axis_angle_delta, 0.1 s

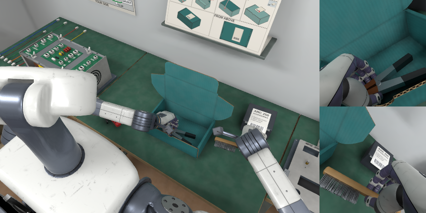R 497 -273 133, 4 0 -100, 99 11 4, 11, tips 15 34 124, 20 59 125, 5 60 124, -12 61 121, -28 58 110. L 483 23 20, 8 -19 -98, -100 -2 -8, 25, tips 15 -27 124, 21 -68 125, 4 -66 125, -12 -63 122, -27 -65 109. Base. Camera -25 -306 913, 51 39 -77, 55 -83 -5

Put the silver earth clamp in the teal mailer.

right position: 0.0 0.0 0.0; gripper: 0.0; thumb: 0.3 2.6 -1.0; index: -0.1 -1.9 -0.8; middle: 0.0 -0.5 -0.2; ring: 0.0 -0.2 -0.1; little: 0.0 0.0 0.0
left position: 0.0 0.0 0.0; gripper: 1.1; thumb: 0.0 -0.3 -0.1; index: 0.0 0.1 -0.1; middle: 0.0 0.1 -0.1
base: 0.0 0.0 0.0
